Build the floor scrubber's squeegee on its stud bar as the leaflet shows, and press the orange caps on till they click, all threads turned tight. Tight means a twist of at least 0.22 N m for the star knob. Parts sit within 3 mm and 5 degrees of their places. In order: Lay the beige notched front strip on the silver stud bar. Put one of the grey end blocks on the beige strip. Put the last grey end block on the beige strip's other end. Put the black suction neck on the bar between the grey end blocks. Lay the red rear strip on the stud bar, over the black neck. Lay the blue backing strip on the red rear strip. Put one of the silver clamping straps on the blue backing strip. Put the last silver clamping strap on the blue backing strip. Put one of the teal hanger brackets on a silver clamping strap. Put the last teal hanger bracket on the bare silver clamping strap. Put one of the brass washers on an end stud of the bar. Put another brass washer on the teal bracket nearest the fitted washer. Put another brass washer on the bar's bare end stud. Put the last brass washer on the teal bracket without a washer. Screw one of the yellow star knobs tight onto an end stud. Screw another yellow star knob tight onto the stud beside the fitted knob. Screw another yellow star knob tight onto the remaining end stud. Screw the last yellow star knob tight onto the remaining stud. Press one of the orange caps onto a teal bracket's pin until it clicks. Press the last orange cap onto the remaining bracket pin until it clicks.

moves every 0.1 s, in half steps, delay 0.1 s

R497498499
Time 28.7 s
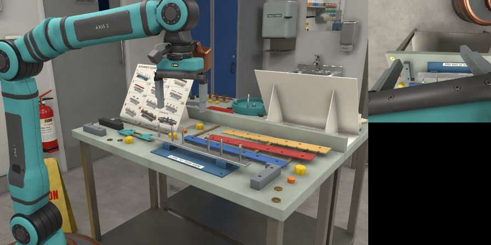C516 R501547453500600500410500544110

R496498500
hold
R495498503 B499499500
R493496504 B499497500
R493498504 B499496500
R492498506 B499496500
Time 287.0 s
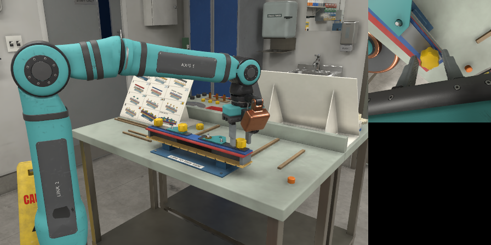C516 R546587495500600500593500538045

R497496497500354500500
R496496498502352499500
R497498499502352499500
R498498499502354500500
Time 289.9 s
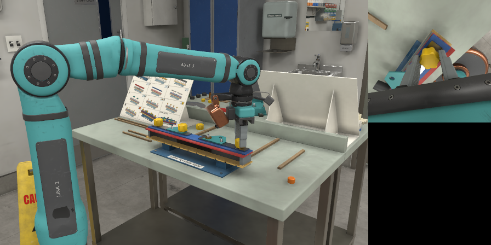C516 R546587495500600500513500401035

R498498498500642500500
R498498498500646500500
R497496499500648500500
R497496500500648500500
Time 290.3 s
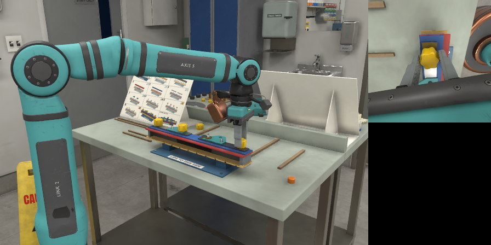C516 R547587495500600500442500419035

R499496499500648500500
R497496498500646500500
R496496499500646500500
R496496498500646500500
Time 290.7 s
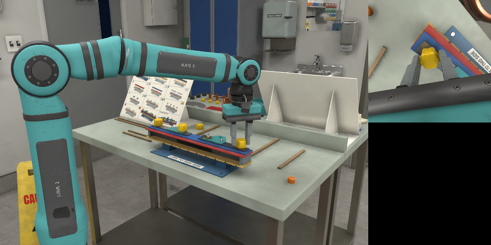C516 R547587495500600500401500489035

R496496498500648500500
R497496499500648500500
R496496497500648500500
R496496498500648500500
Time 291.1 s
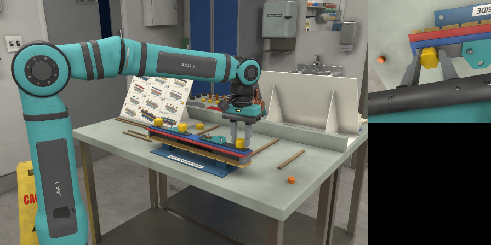C516 R547587495500600500425500566035

R496496499500648500500
R496496498500646500500
R496496499500646500500
R496496498500646500500
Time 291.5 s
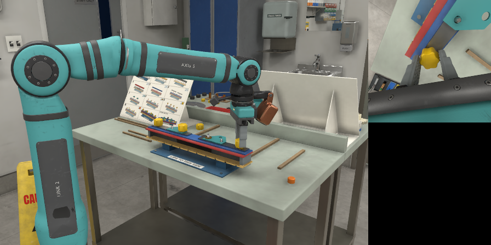C516 R547587495500600500499500600035

R496496499500648500500
R496496500500648500500
R497496500500648500500
R497496500500648500500
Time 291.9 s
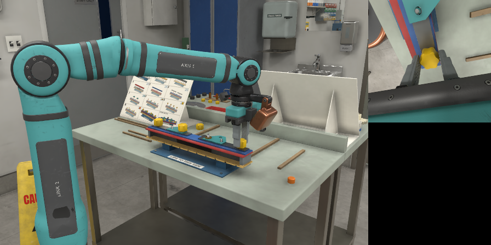C516 R547587495500600500566500576035

R496496500500648500500
R496496499500646500500
R496496500500646500500
R496496500500646500500
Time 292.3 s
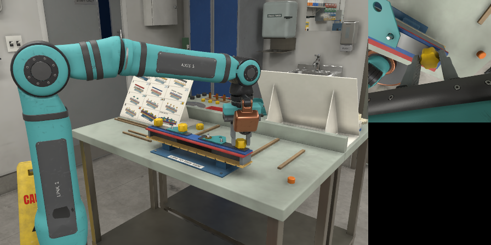C516 R547587495500600500600500491035

R498496499500640500500
R497496499500602500500
hold
hold
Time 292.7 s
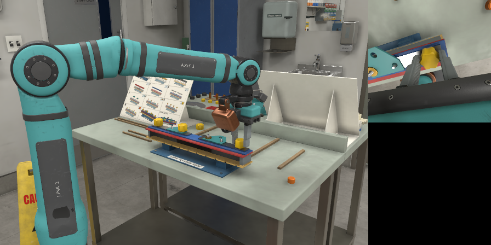C516 R547587495500600500565500424035

R497494500500506500500
hold
hold
hold
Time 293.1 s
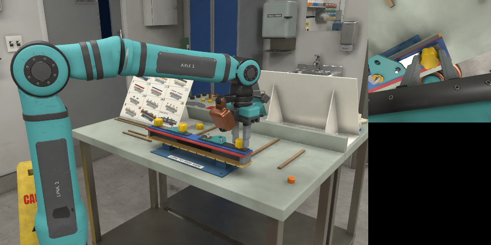C516 R547587495500600500558500419035

R497494500500500500510
R498494499500500500509
hold
R498498499
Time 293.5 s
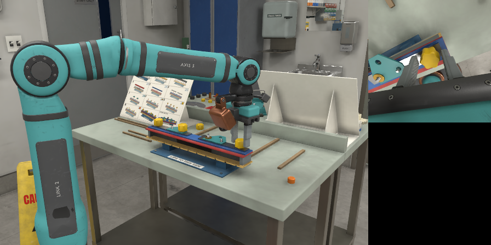C516 R546587495500600500558500418044

R498500499500476500500
R496498499500432500500
R496498499500392500500
R496496499500368500500
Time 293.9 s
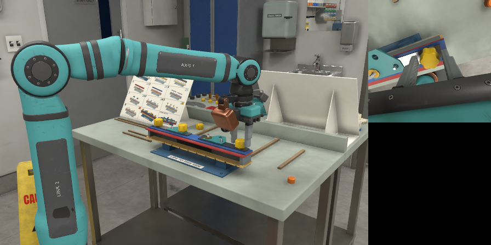C516 R547587495500600500573500432044

R497498500500362500500
R497498499500360500500
R498498499500360500500
R498498498500358500500
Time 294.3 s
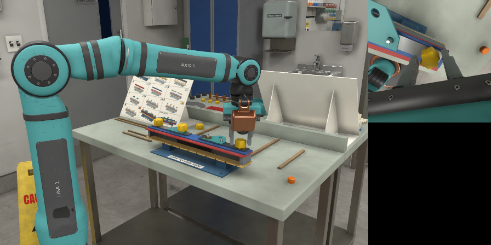C516 R546587495500600500600500502044

R498496500500358500500
R498496499500358500500
R498496499501358498500
R497498497501360499500
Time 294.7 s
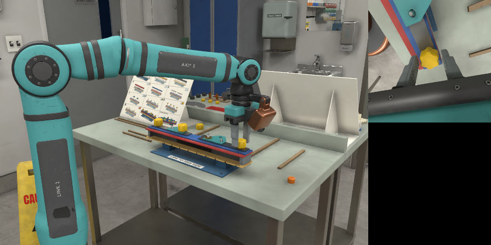C516 R547587495499600499568501574044

R496498498502360499500
R497498499500360500500
R498498500500382500500
R498498500500424500500
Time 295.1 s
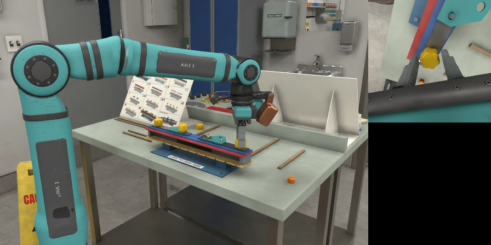C516 R546587495500600500495500600044

hold
hold
R498496499500498500460
R498496499500500500460
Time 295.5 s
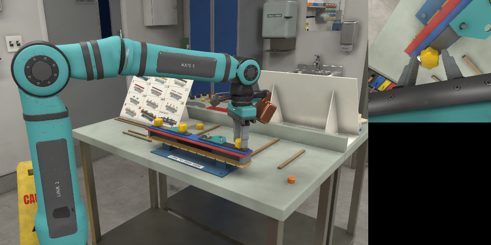C516 R547587495500600500471500596044

R498496499500500500460
hold
hold
R496498499500500500464
hold
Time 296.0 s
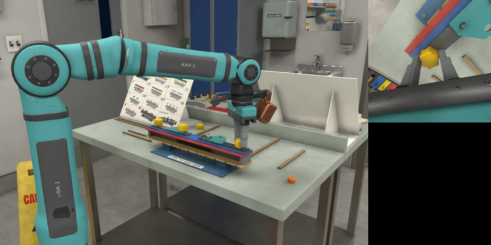C516 R547587495500600499471500596035

hold
R496498499500524500500
R496498499500568500500
R496498499500608500500
R496498499500632500500
R496498500500640500500
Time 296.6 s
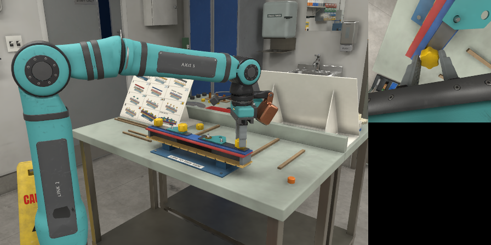C516 R547587495500600500499500600035

R498498498500642500500
R497498499500642500500
R497498499500642500500
R497498500500640500500
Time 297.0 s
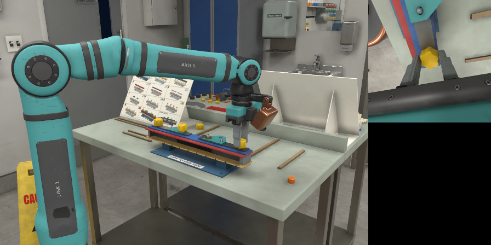C516 R547587495499600500571500571035

R496498499500640500500
R496498498500642500500
R496498499500642500500
R496498500498642500500
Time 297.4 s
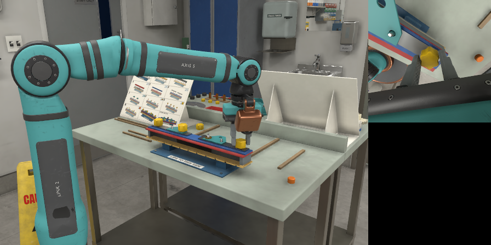C516 R547587495500600500600500509035

R498498498498642500500
R497498499500620500500
R497498499500578500500
hold
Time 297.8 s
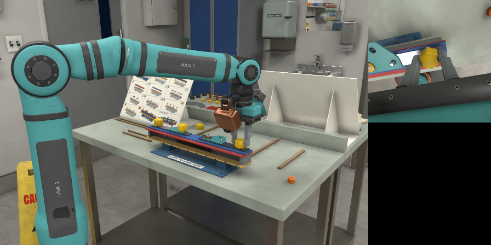C516 R547587495500600500571500430036

hold
hold
hold
R497496500500502500511
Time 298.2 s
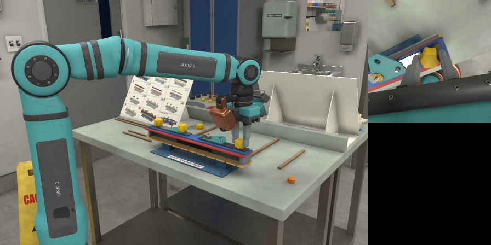C516 R547587495500600500560500420035

hold
hold
R497498498
hold
hold
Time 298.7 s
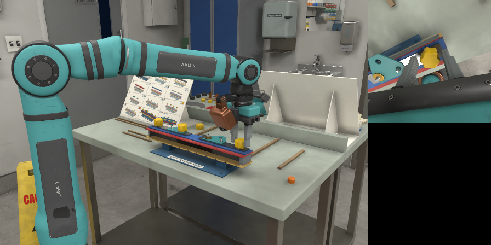C516 R547587495500600500559500419046

hold
hold
R498500499
hold
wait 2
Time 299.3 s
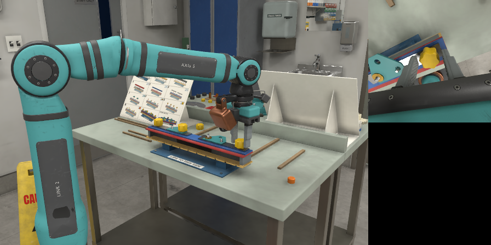C516 R546587495500600500559500419046

hold
R498476499
R497452500
R495414506501494498500
R491392519500484500500
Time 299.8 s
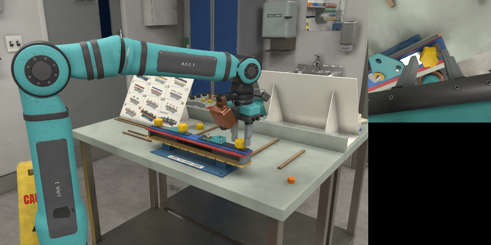C516 R547585495500600500559500419046

R485390551500456500500
R477410586500428500500
R467442614500404500500
R463470630500392500500
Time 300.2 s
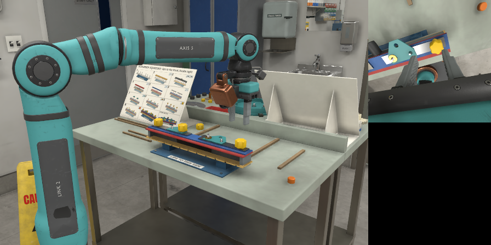C516 R545569501500600500573500432046

R461488634500388500500
R462496636503386501500
R461498635502386501500
R461500636502386500500
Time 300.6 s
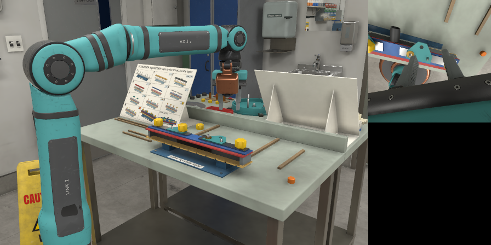C516 R540565520500600499598500479046

R462500635502386500500
R461500635502386500500
R463498635502386501500
R462498637502386501500
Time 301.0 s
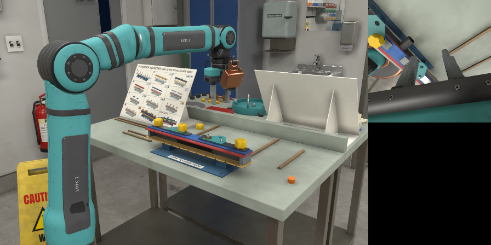C516 R534565545500600500587500549046

R462498636500384500500
R462500637500384500500
R463500635501386502500
R462500636503386501500
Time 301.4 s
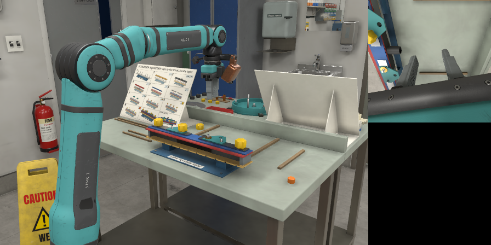C516 R529565564500600499547501588046

R463502635502386501500
R463512633502386500500
R465540628502392500500
R469572618502402500500
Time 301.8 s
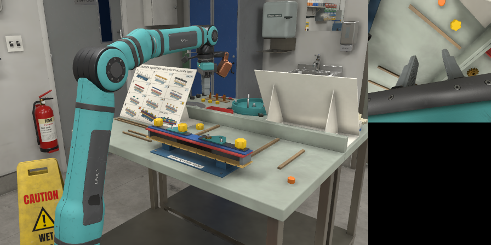C516 R522565589500600499476501597046

R475608591502424501500
R482632566502446501500
R489642537502468501500
R494634519502482501500
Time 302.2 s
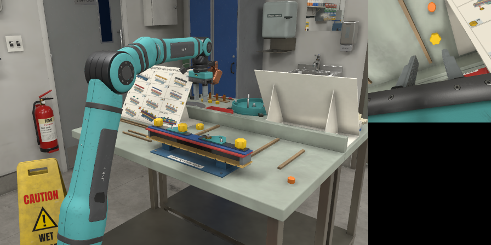C516 R518580606500600499434501575046

R497608506
R497578500
R499542499
R499518499
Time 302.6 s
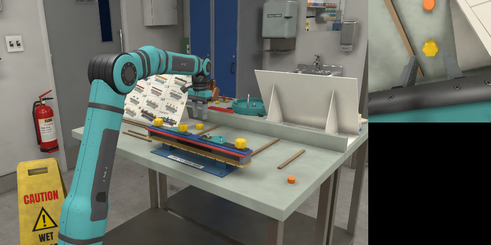C516 R517598609500600500428500570046

hold
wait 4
R501498499
hold
hold
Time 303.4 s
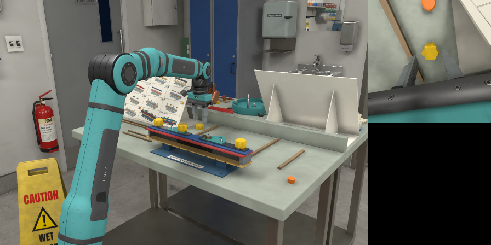C516 R517602608500600500428500570046

hold
hold
R499510499
R499526499
R499540499
